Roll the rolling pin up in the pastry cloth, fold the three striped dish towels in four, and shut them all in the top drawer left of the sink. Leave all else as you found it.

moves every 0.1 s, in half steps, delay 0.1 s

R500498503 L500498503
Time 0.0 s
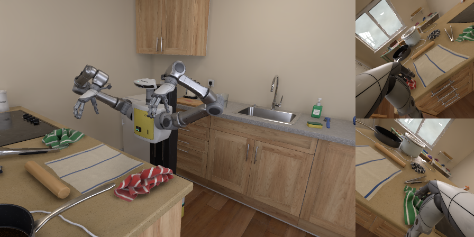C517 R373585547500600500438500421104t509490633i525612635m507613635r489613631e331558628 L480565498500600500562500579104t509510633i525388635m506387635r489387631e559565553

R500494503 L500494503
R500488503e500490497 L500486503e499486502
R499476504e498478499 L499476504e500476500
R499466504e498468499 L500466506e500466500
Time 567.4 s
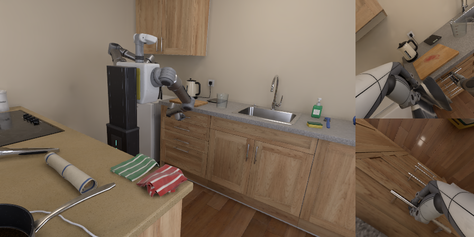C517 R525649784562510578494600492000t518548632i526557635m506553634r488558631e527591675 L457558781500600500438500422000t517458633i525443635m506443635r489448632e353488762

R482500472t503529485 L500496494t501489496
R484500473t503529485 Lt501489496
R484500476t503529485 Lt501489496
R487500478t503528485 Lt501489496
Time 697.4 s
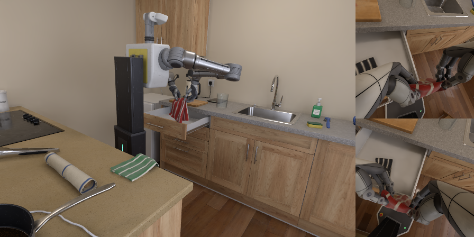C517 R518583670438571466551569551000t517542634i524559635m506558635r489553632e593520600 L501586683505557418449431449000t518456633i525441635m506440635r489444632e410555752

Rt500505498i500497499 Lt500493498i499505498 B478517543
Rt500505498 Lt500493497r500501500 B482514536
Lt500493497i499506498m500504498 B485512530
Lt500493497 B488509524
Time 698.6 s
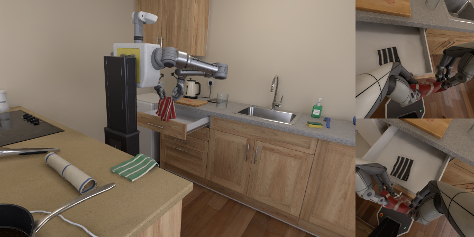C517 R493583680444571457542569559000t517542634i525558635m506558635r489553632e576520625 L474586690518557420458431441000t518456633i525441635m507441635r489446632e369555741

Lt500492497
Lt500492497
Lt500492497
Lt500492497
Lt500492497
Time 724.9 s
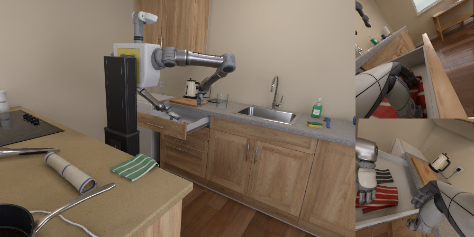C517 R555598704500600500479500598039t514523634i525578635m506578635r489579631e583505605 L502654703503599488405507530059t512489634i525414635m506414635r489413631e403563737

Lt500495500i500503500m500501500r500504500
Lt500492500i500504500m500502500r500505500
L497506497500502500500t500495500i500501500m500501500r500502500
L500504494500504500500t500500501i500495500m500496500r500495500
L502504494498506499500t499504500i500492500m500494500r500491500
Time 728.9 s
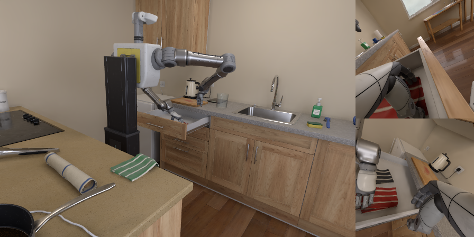C517 R555598704500600500479500598039t514523634i525578635m506578635r489579631e583505605 L504652700500599489409505542071t511494634i524407636m507406635r489411632e412555741

L497466500t499503500i500494500m500494500r500489500
L496460505t499505500i500493500m500493500r500489500
L493454508
L492446512
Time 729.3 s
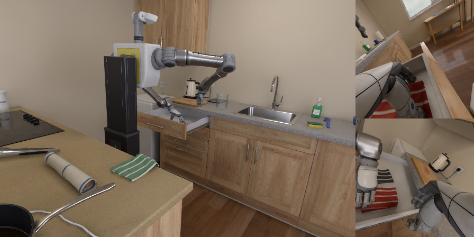C517 R555598704500600500479500598039t514523634i525578635m506578635r489579631e583505604 L504645700501599488409506542079t511496634i525401636m507401635r489401632e411552743

L493442515
L489440519
L487442518498498499500
L483444520498488496500
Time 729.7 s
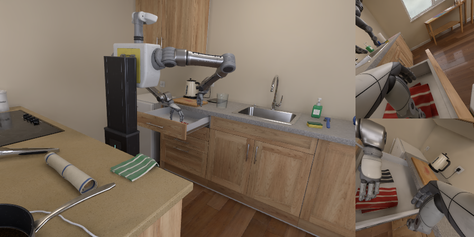C517 R555598704500600500479500598039t514523634i525578635m506578635r489579631e583505604 L503634704501599489409506542083t510499634i525400636m507399635r489398632e408543749

L479448521498476496500
L472450526498470493500
L468450531499470492500
L464452532499470492500
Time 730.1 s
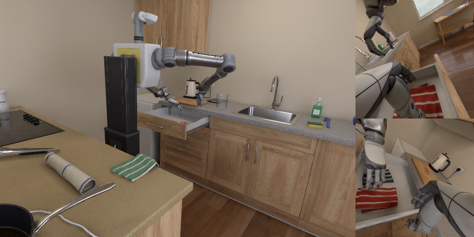C517 R555598704500600500479500598039t514523634i525578635m506578635r489579631e583505604 L499622709506599488404509528083t510499634i524400636m507399635r489398632e394544750

L461452535498470493500
L459454538498470493500
L456456539499470492500
L468470525500478494500e452502488
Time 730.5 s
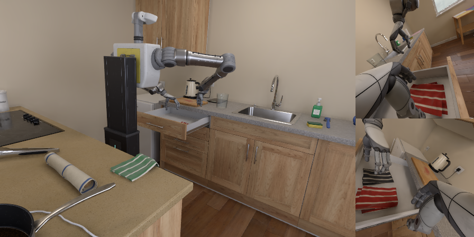C517 R555598704500600500479500598039t514523634i525578635m506578635r489579631e583505605 L492611717514598489401515506083t510499634i524400636m507399635r489398632e377548747

L485488511
hold
hold
hold
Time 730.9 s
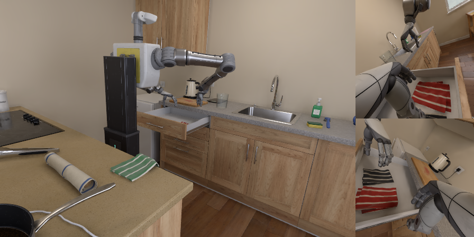C517 R554598704500600500479500598039t514523634i525578635m506578635r489579631e583505605 L488607721518598490402517496083t510499634i524400636m507399635r489398632e370548746

hold
hold
L498500496
L498500496
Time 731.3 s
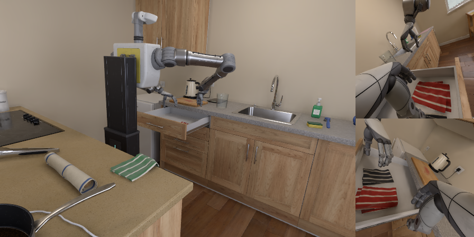C517 R555598704500600500479500598039t514523634i525578635m506578635r489579631e583505605 L488608721518598490402517496083t510499634i524400636m507399635r489398632e370548746

hold
hold
R489490498506506508500t500497500i500503500m500504500r500503500 L495486503504490493500t500498500i500502500m500503500r500502500
R479480497514512517500t499494500i500507500m500507500r500507500 L489474506506478487500t501495500i500505500m500507500r500505500
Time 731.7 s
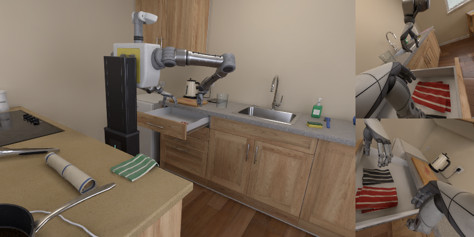C517 R554597704500600501480499598039t514523634i525578635m506578635r489579631e583505605 L489607721518598491402518496083t510499634i524400636m507399635r489398632e370548746

R474478493516514522500t499493500i500507500m500507500r500507500 L488470505507472485500t501492500i500509500m500509500r500508500
R474478493516514522500 L490472502507472485500t502490500i500510500m500510500r500510500
R474482496516514522500 L493474502506474484500t502490500i500509500m500505500r500510500
R473484498516514522500 L495476503509474484500t501497500i500504500m500505500r500504500
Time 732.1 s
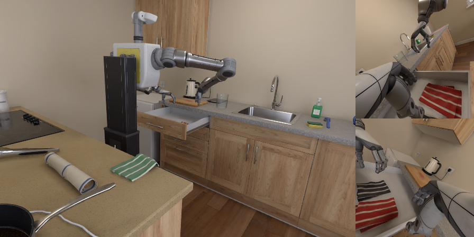C517 R549593704485598513491486599053t513516634i525585635m507586635r489586631e582512596 L487601722530596500407529478063t512489634i524410636m507410635r489409632e363558737

R471486496517514520500 L495476503509472484500t501497500i500503500r500503500
R471486494517514520500 L494476500509472484500m500501500
R470486492516514522500 L497478497507472485500t500493500i500505500m500502500
R467488492517514520500 L497480497507472485500t500499500i500501500m500501500
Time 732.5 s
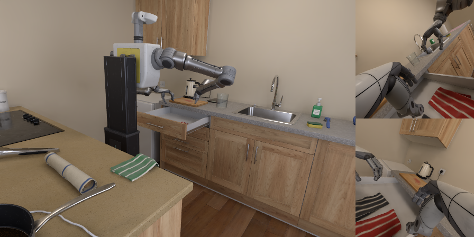C517 R543589704473593526504474597054t513516634i525586635m507586635r489586631e580524586 L486596724539591511417540462055t513485634i524414636m507413635r489413632e359570725

R467492492518514519500 L497482497509474484500
R467494492521514518500 L498482496510476485500e511546438
R464494493525512514500 L498484493512478486500i500499500e514540444
R463496491528512508500 L499484492512480486500e517536446
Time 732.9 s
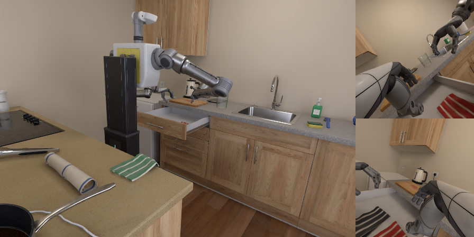C517 R536587703464584541518463591054t513516634i525586635m507586635r489586631e572541576 L487592724546586524429551451053t513484634i524415636m507414635r489413632e360580711

R462498489529512506500 L502484489512480489500
R461498487530512505500 L503486487512480489500
R459498489530512505500 L507488485513482488500
R459500489530512505500 L507488485513482488500
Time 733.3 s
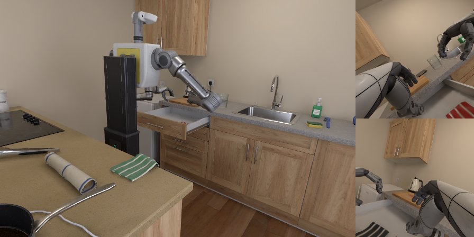C517 R528586702466572560526446580054t513516634i525586635m507586635r489586631e555564566 L487589722548579538442561446053t513484634i524415636m507414635r489413632e364588699

R457500489532512506500 L509488484512482489500
R457502489532512506500 L510490479512482489500
R457502489530512505500 L510492479512482489500
R458504487527512505500 L511492481512482489500
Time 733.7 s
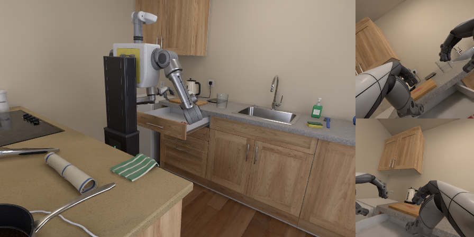C517 R520585700469555577535431564054t513516634i525586635m507586635r489586631e527584560 L490586719548571551455570445053t513484634i524415636m507414635r489413632e370594688

R472502492519508503500 L508494488e520506483
Le507500501
L499500502500500500500
hold
